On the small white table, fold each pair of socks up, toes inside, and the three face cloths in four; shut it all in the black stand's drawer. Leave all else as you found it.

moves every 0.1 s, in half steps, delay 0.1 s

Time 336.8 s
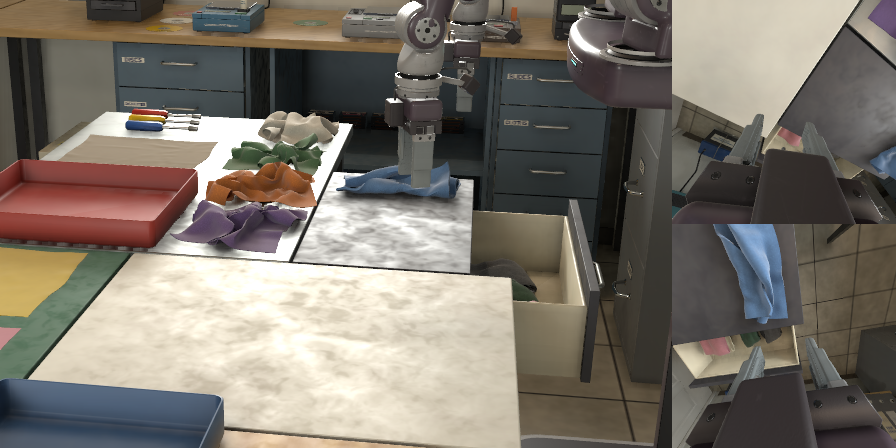C520 R564621755500600500513500599060e574495754 L532622638500600500478500597056e562502644

R496496465 B500482500
R496498465 B500482499
R496498465 B500482499
R495496467 B500482500
R495496467 B500483500
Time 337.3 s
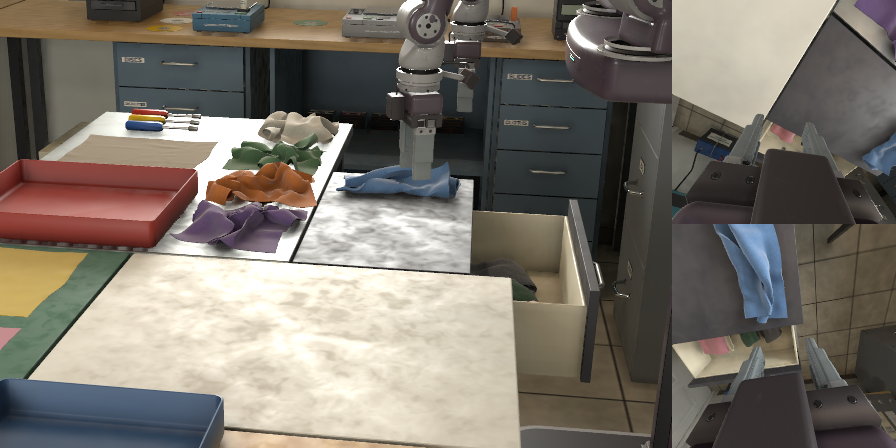C520 R564621755500600500512500599060e574495755 L533622648500600500478500598056e563502654

R497496468 B500483500
R495496467502500501500 B500483500
R495496467 B500483500
R496498470 B499484500
R499500468 B499484500
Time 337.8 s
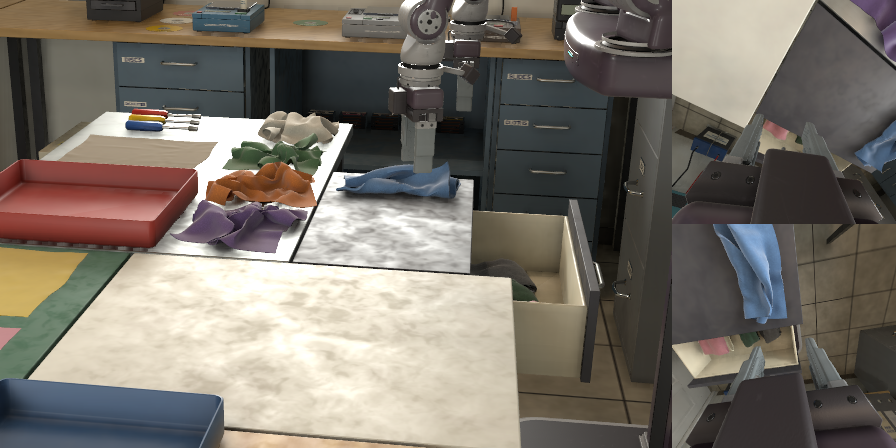C520 R563621755500600500512500599060e576495757 L535622657500600500478500598056e564502663

R501500469 B500484500
R498498470 B500484500
R498500472 B500484500
R498500472 B500485500
R500498473 B500486500
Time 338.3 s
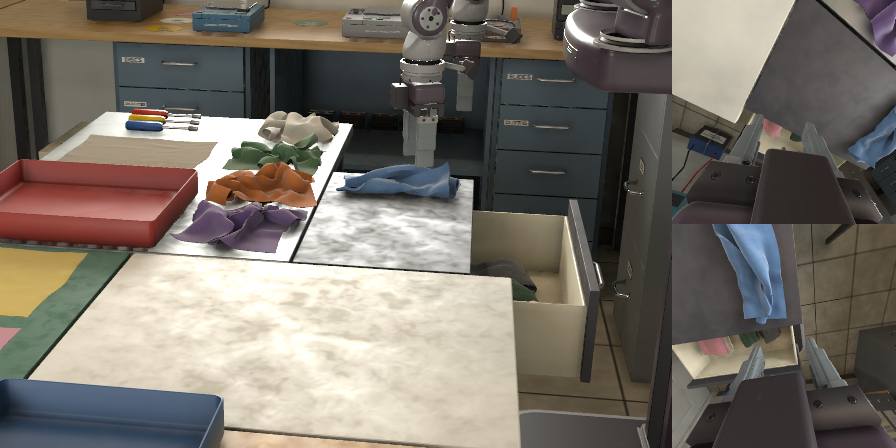C520 R564621755500600501512499599060e578496759 L536622665500600500478500598056e566502671

R498498470 B500486499
R500498473 B500486499
R499498475 B500486500
R499500477 B500486500
R499500477 B500487500
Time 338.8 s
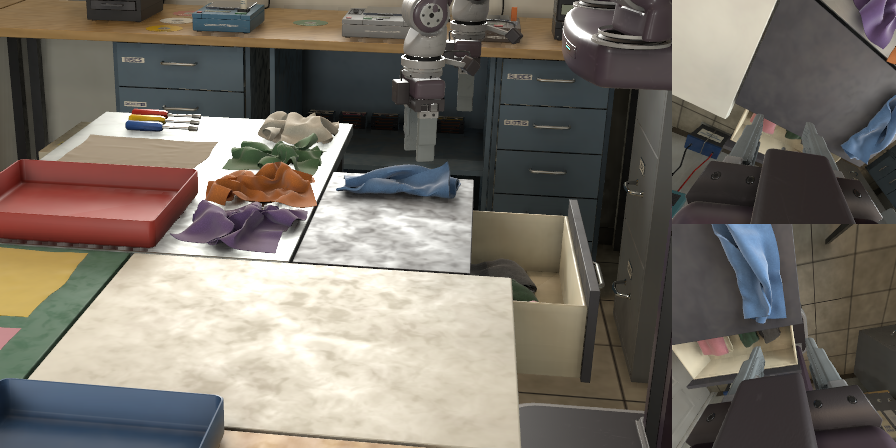C520 R564621755500600501512499599060e581496761 L537622672500600500478500598056e567502679

R499498477 B500488500
R500498477 B500488500
R500500477 B500488500
R499500481 B500489500
R499498483 B500490500
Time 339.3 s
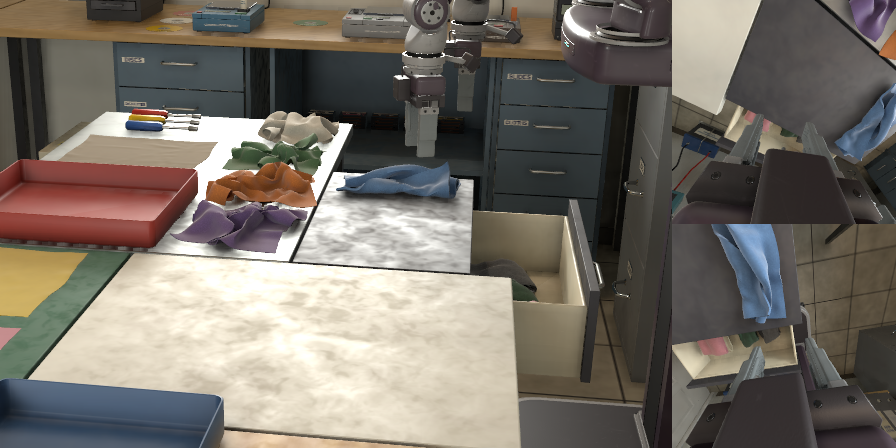C520 R564621755500600501512499599060e582497763 L537622679500600500478500598056e567502685

R499498481 B500490500
R499498481 B500490500
R499498483 B500490500
R500498485 B500491500
R502500486 B500492500
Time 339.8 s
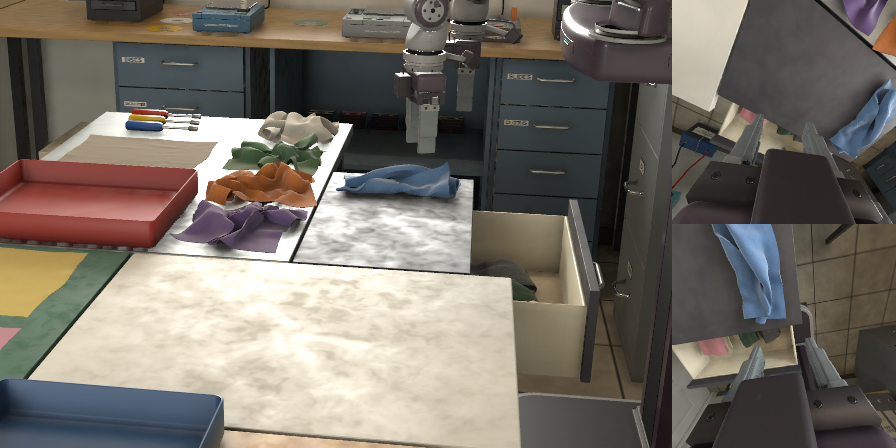C520 R563621755500600500512500599060e584498766 L538622684500600500478500598056e568502690

R500500485 B500493500
R500498485 B500493500
R500498487 B500493500
R501498490 B500494500
R502498492 B500494500
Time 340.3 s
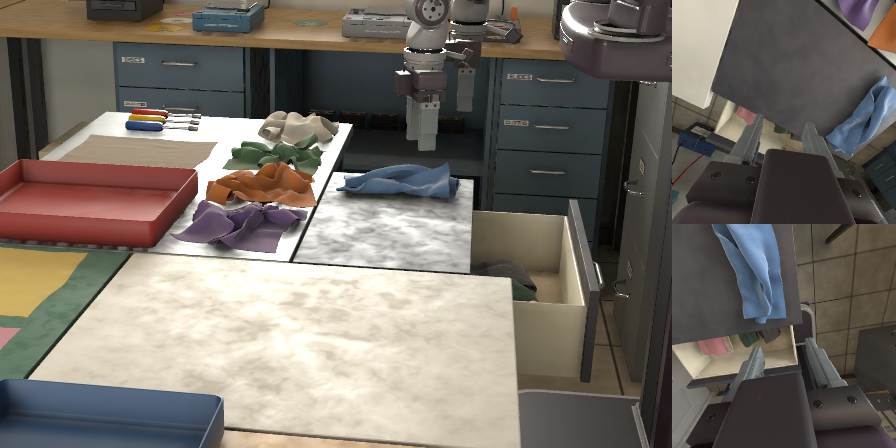C520 R564621755500600500512500599060e585499767 L539622688500600500478500598056e569502694

R500498492 B500495500
R500498492 B500495500
R502498494 B500496500
R501498496 B500497500
R501500496 B500497500
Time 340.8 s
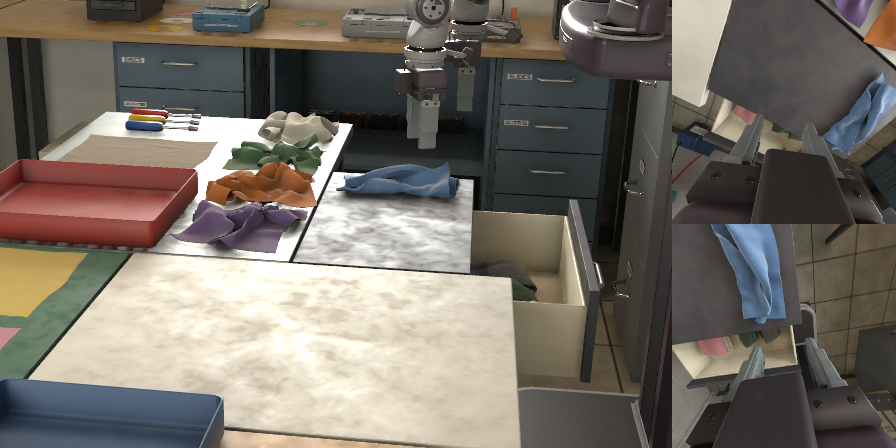C520 R564621755500600500512500599060e586499769 L539622691500600500478500598056e569502697

R501500496
R502498499 B500498500
hold
R502498501
hold
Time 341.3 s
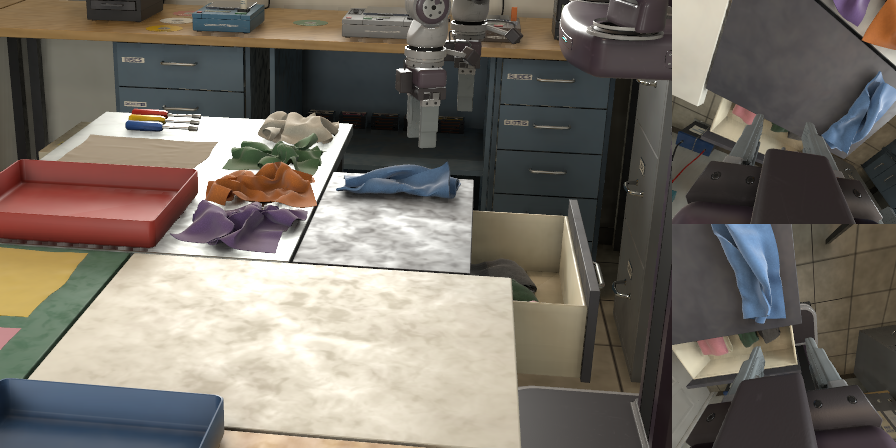C520 R564621755500600500512500599060e586499769 L539622692500600500478500598056e569502698

hold
R479500506 L511500518499504502500
R457504512499498502500 L519502535499508504500
R447506518499496502500 L522506544499510504500
R447508516 L520506545501510502497
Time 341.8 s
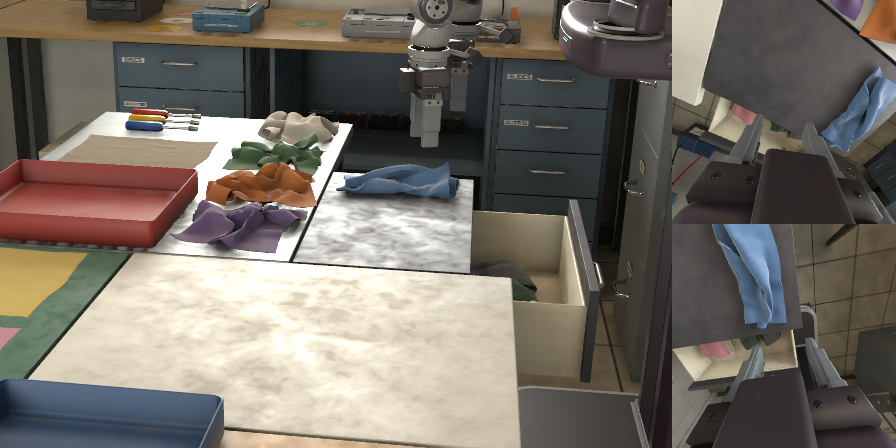C520 R559621756500600500512500599060e584501770 L541623695499600500481500598056e570501700

R450510513499498502500 L522508544501510502500
R449512510497496503500 L522510544501508502500
R449512510 L522510546499508502500
R452514509499498502500 L521510548499510502500
R453516509499496502500 L521512548499510502500
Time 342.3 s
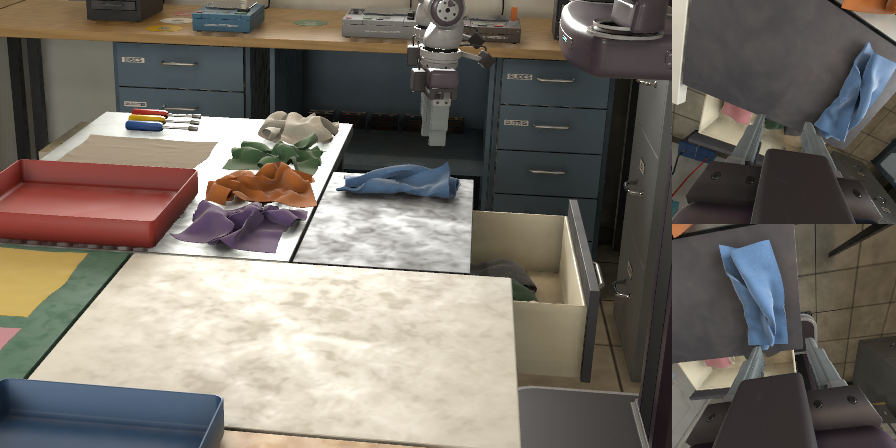C520 R545625759499600499509501600060e577507774 L546626706496600500489500599053e570502708

R453516509499496504497 L521514548501510502500
R454516507 L521514548499508502500
R457518506499496502500 L521514548499508502500
R457520506 L521514550499508502500
R457522506499496502500 L522516552500510500497
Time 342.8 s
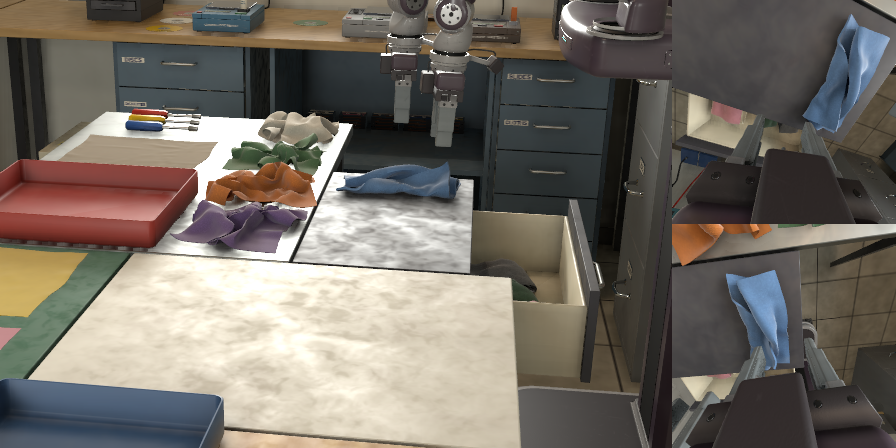C520 R532629761498600498505502600057e571515776 L551629719495600500497500600053e570504717

R457524504 L522520552498510499500
R458526502499496502500 L522522552498508501500
R460528501499496502500 L522524554499508502500
R461532499499496504500 L522524554500510500500
R461534497499496504500 L522526554500510500500
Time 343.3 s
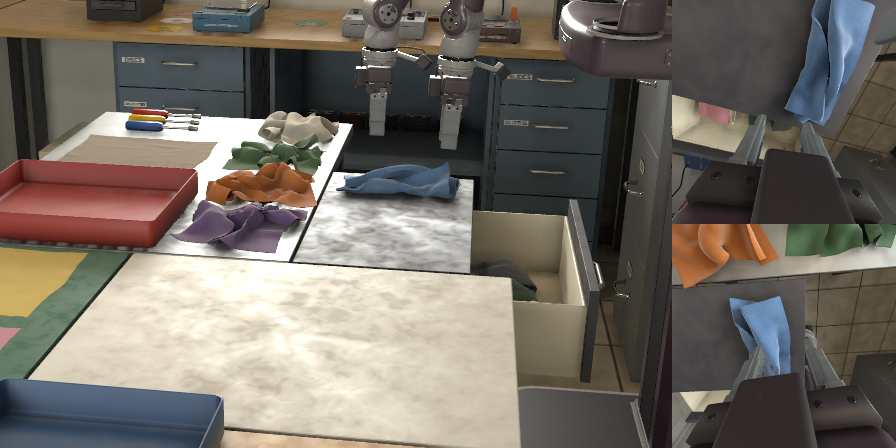C520 R520636762498600498502502600057e566527778 L555635732494600498505502600050e577510727

R461536497499496502500 L522528554500508500500
R462538495499496502500 L521530556500508500500
R466536496 L518528551500508500500
R478522498499498502500 L513518533
L507506512
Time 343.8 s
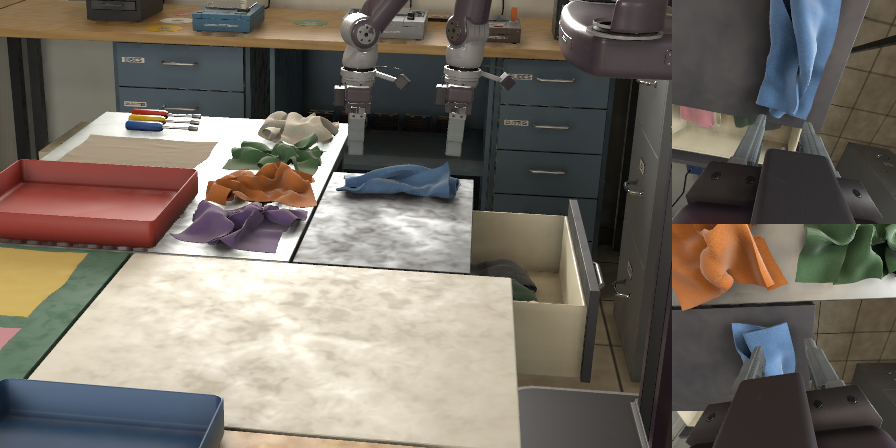C520 R510646761497600498499502600057e562544778 L560643746494600497513503599050e581518738

hold
R502498499
hold
Le498502499
Re499502502 Le510506493
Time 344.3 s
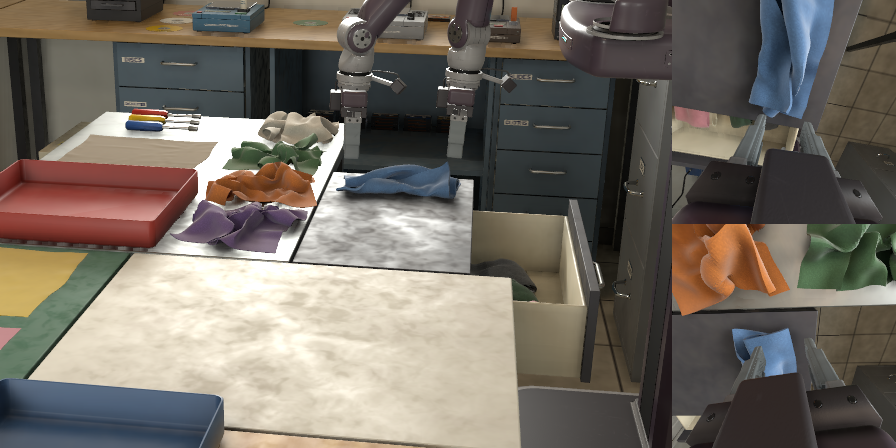C520 R509647761496600498498502600057e562546778 L560643748494600498514503599050e581519739

Re501502498 L501498502e520510487
Re499502502 Le519510487
hold
hold
hold
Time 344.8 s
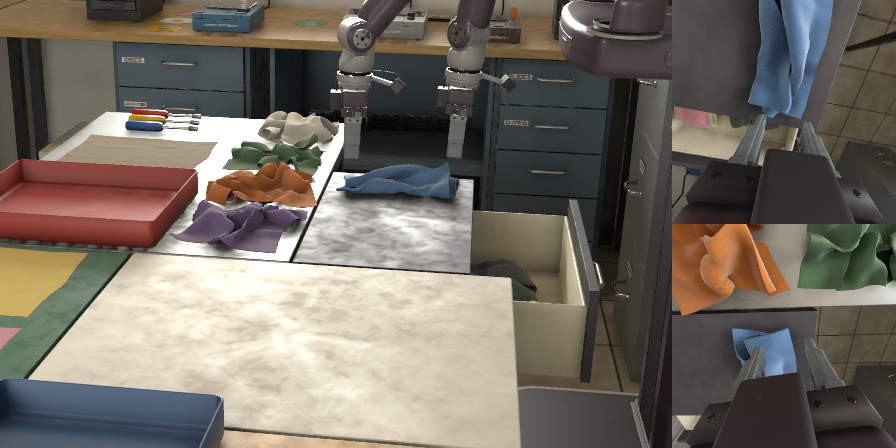C520 R509647761496600498498502600057e562546778 L560643748494600498514503599050e584521737

R502506499500498500500 L505510512500504500500
R502514499501498498497 L508522521501506502500
R501518498499498498500 L507526525501506504500
R501516498498496499500 L506526523501506504500
R501516496 L506524521501506502500
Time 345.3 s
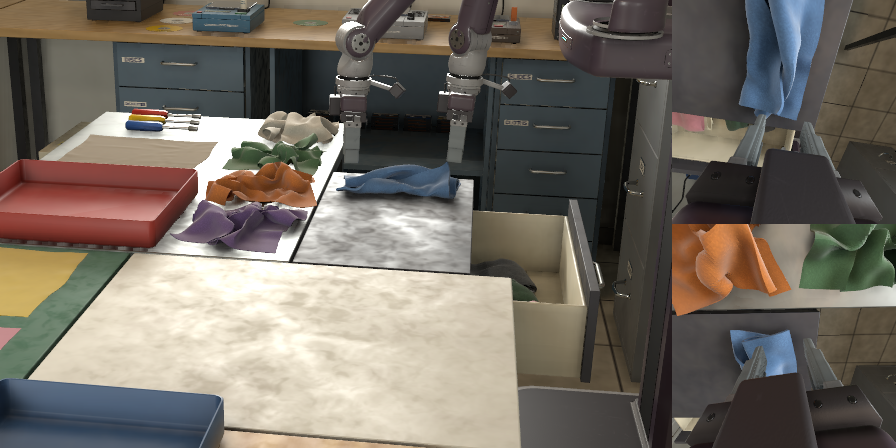C520 R509650761498600497497502600054e562550778 L561647751493600498517503599050e585524739

R501516496500498500496 L506522516501504502500
R501514498 L505522512
R501514498 L503522509499502502500
R501514498 L502520507
R502514499500498500500 L503518503
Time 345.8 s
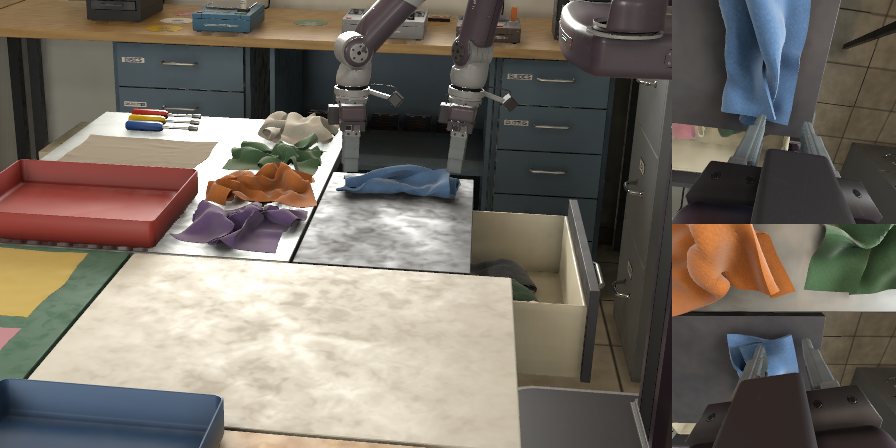C520 R508654760498600497495503600050e563555778 L562654755491600499520503598050e586531742

R502512499 L501516502502500501500
R502512499500500500500 L501516502
R502512499 L501514502
R501510498 L502512501
R502510501 L501508496
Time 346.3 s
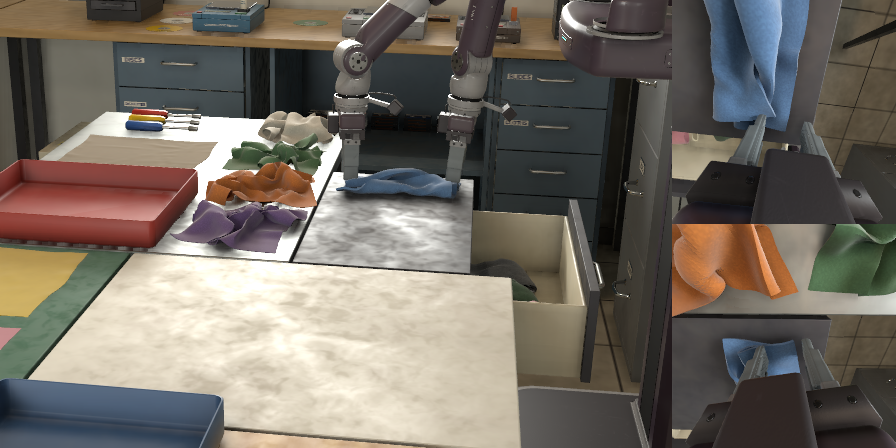C520 R508658759499600497495503600050e563561778 L562659756491600499520503598050e585536742

R502508501 L500506492
R502510501 L499506489
R502510501 L499506489
R502510501 L498506491
R502512501 L500508494
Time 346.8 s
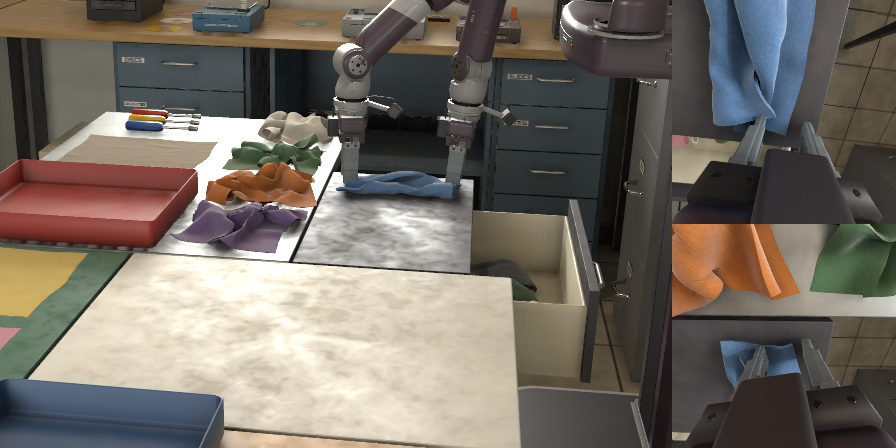C520 R508660759498600497494503600050e564564778 L561661754491600499520503598050e585537741

R502514501 L501508496
L502510499
hold
hold
hold
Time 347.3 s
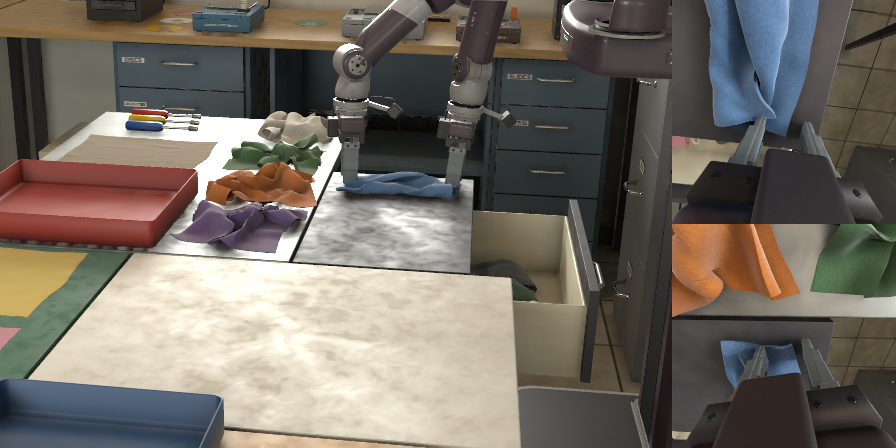C520 R508660759498600496494504600050e564565779 L561661754490599498520504598050e585538741

R504502501 L502500499
R503492503 L502490499502502499500
R501488502 L502486499
R503484503502500501496 L504486499501504498496
R505484504 L508488500501506498500
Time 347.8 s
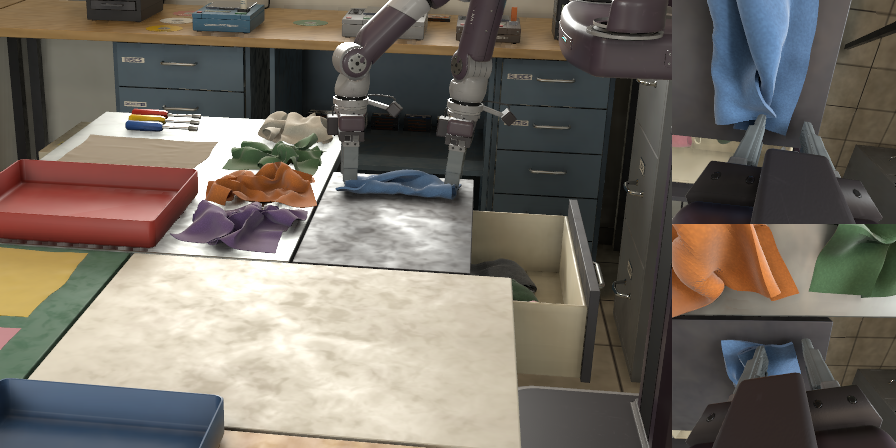C520 R508659759499600497495503600050e563562778 L561660754490600499521503598050e585536741

R504488507502500501496 L510492501500506500496
R501492511 L511494499500508500500
R501494511 L513496500500510500500
R502496507
hold
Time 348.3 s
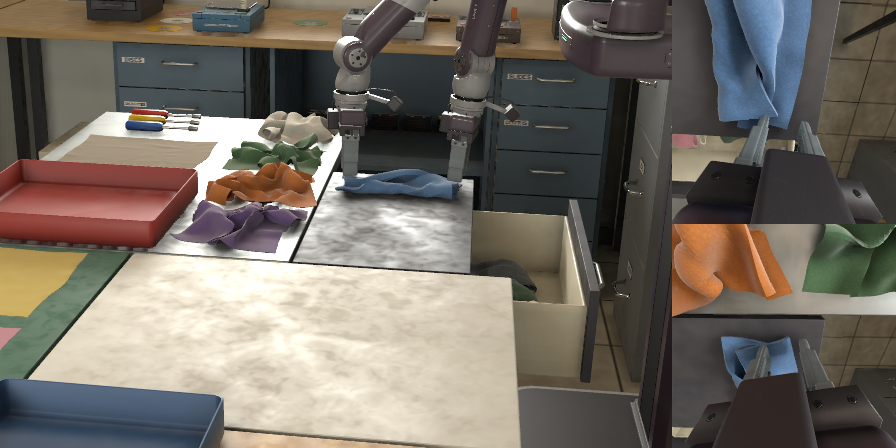C520 R508656761498600497495502600042e562558779 L563658754491600500528503596042e586534741

hold
hold
hold
L502498499500502500500
R504498501
hold
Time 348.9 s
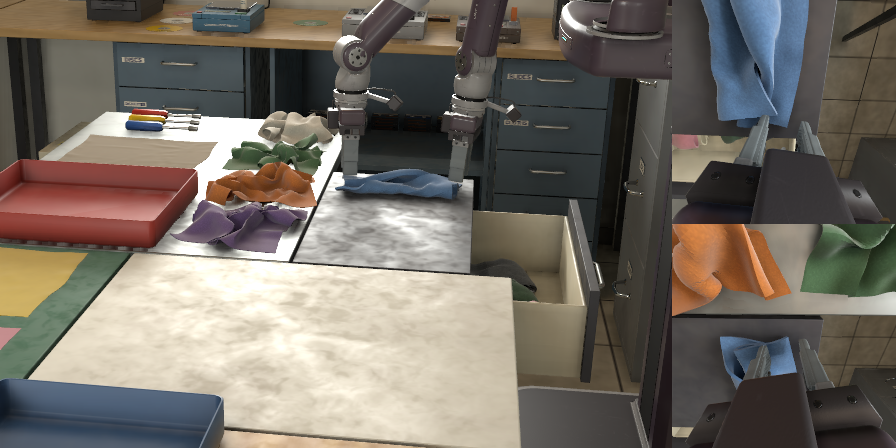C520 R508656762498600497495502600042e562557779 L563658753491600500529503596042e586534741

L502500501
hold
hold
R501504502 L504504499
R499510502 L505508497
R499512502 L505510497
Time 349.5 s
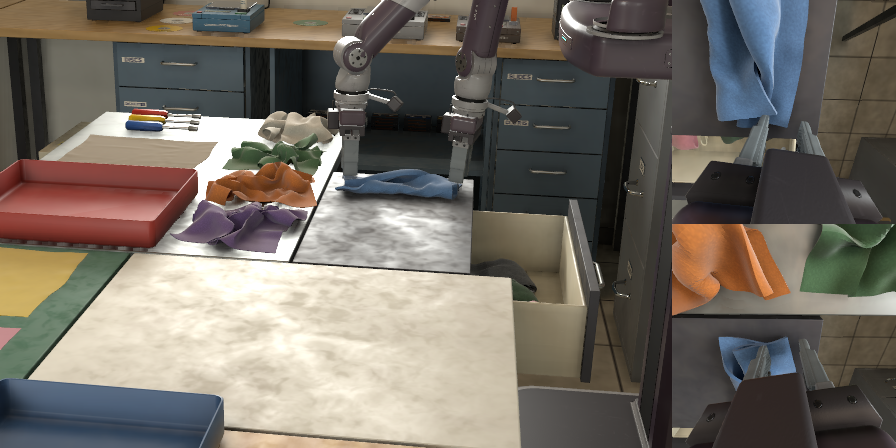C520 R508657762499600498495502600042e562558779 L564659753491600500529503596042e586534741

R502512501 L504510499
R502512501 L504510501
R502512501 L504510499
R502512501 L502508499
R502514501 L500508500
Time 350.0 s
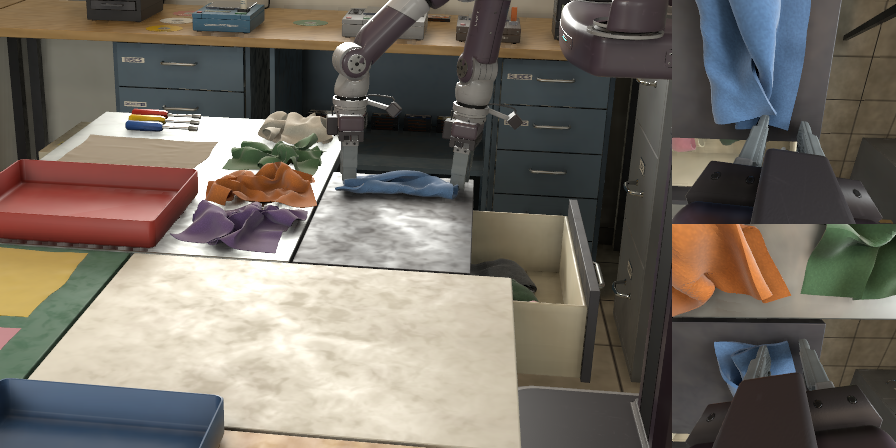C520 R508660762498600497495503600042e563562779 L564661753491600500529503596042e586537741

hold
hold
hold
R503508503 L501504502502500499500
R503506503 L503504505504500499492
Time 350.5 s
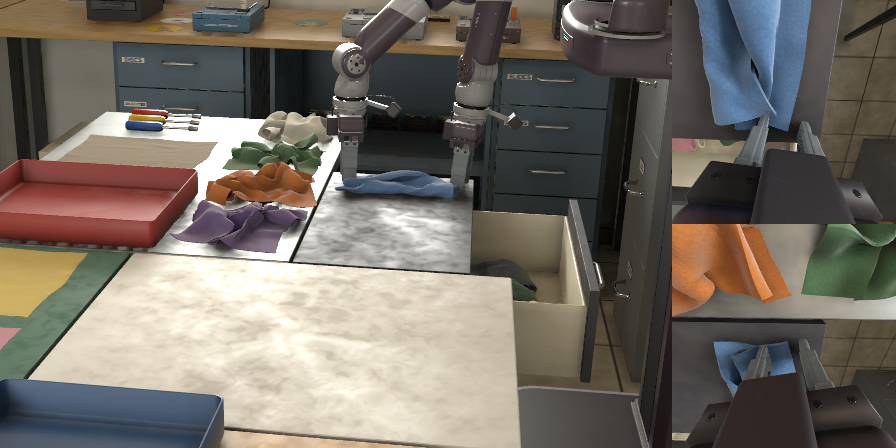C520 R508660762498600496494504600042e563564780 L564662753490600499529504596042e586538741

R503506505 L505504506
R503506509 L504504507502500499487
R503506511 L504500507502500499500
R504508516 L504502507502500499492
R503508518 L504502507
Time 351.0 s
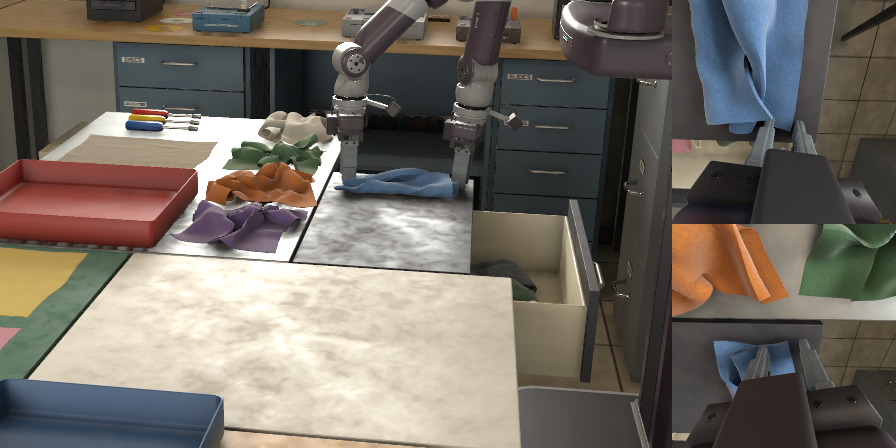C520 R508660763498600496494504600043e563562780 L564662755491600501529502596020e586538742

R503506518 L506502508501500498490
R503506518 L505502510500500500490
R503508518 L505502510500500500495
R506508516 L505502506502500501495
R506508514
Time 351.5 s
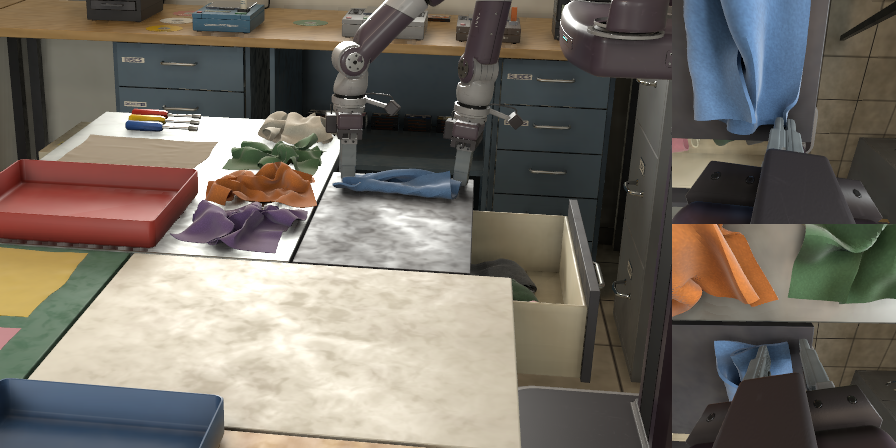C520 R507660766498600496495504600043e562561782 L565662757491600501529502596004e587538743

R504510514 L502502501
R504512514
R505510512
R505510510
hold
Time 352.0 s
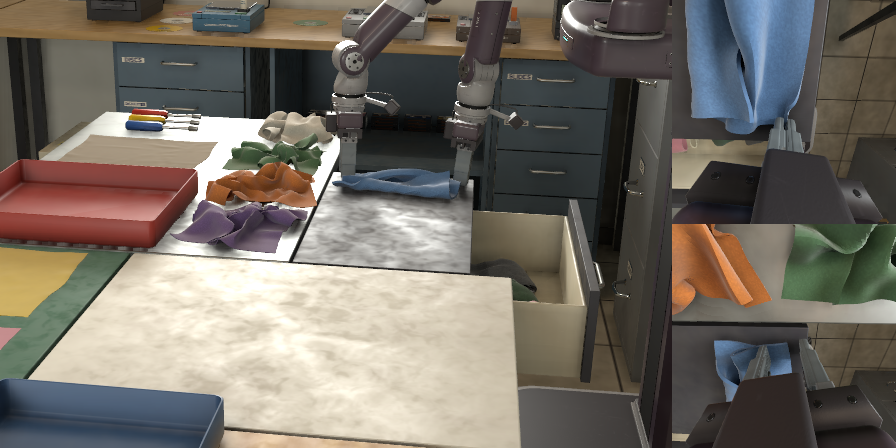C520 R507660768498600496495504600043e562561783 L565662757491600502529501596004e586538743

hold
R505498506502500501497
R507488506502502501500
R505484506500502500500
R508482502498502499500
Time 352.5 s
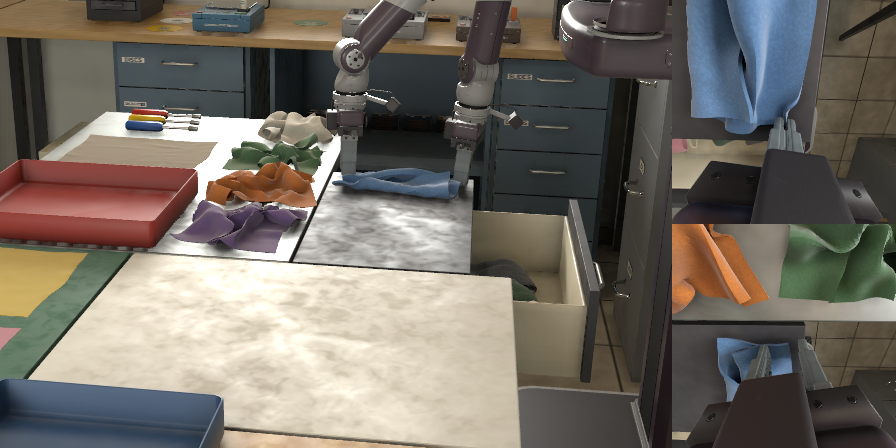C520 R508659769498600496496504600040e561558783 L565662757491600502529501596004e586538743

R517486499496506499500
R530490498496508499497
R538494499496506501500
R538496499496506501500
R532500499
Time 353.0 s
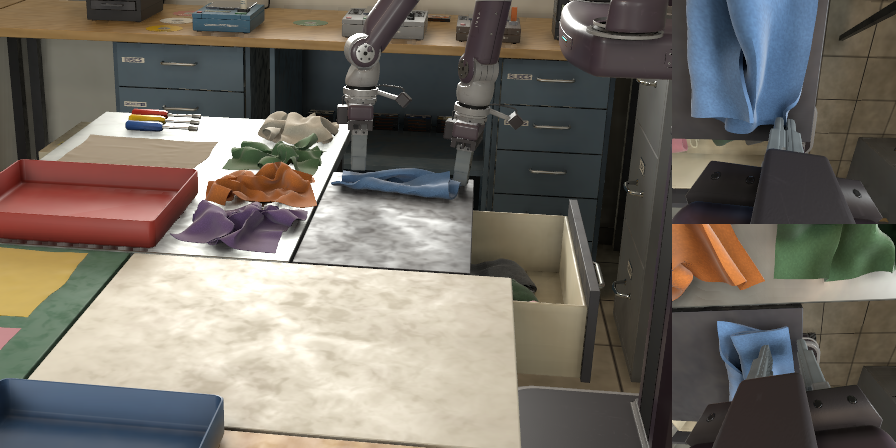C520 R514656768497600492500508600037e561549783 L565662757491600502529501596004e587538743

R523506500
R513510500
R508514500
R506514500
R504512501
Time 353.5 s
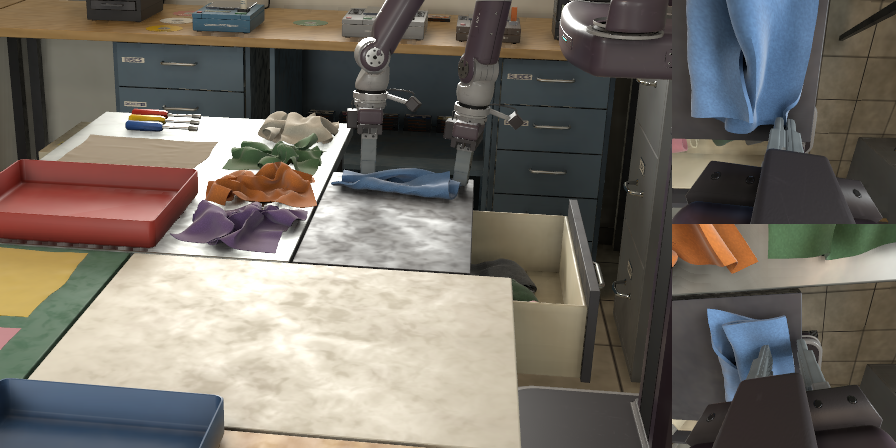C520 R518659768498600492502508600037e561547783 L565662757491600502529501596004e587538743

R502510501
R502510501
hold
R504508501
hold
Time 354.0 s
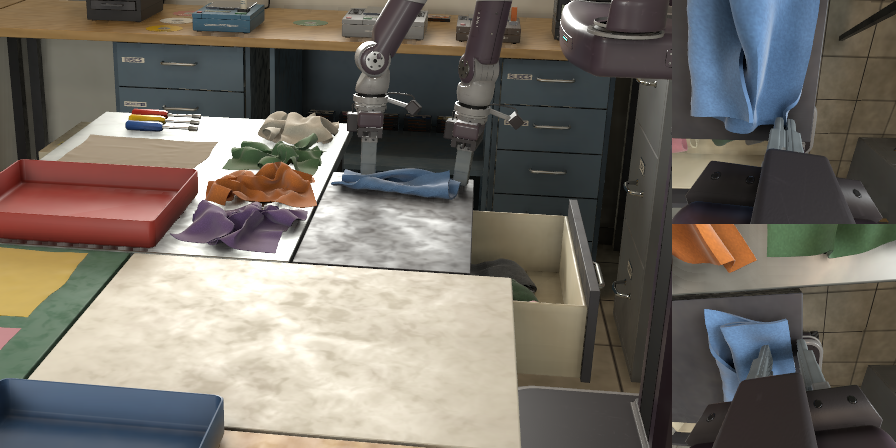C520 R518660768497600491502509600037e561549783 L565662757491600502529501596004e587538743

R504506501501500498500
hold
hold
R504506501496500499500
R504504501492500500500
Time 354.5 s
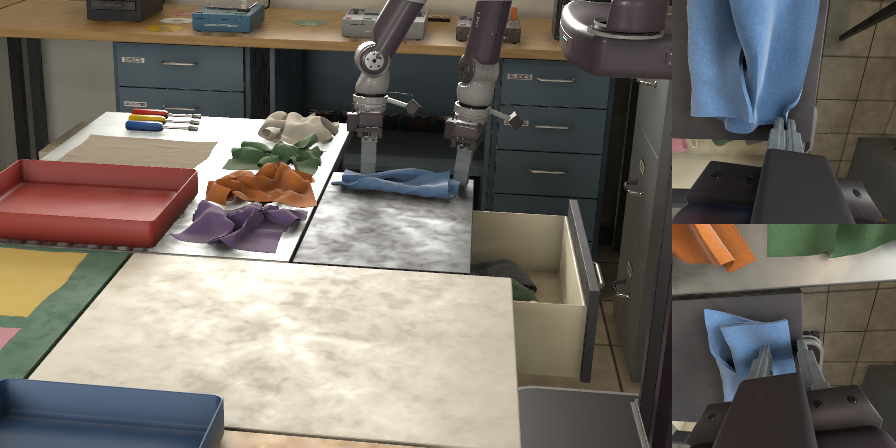C520 R518660768498599490502510599037e561549783 L565662757491600502529501596004e586538743

R502504501490500499500
R502504501492500500500
R503504497494500500500
R504504495494500500494
R502504492494500500500
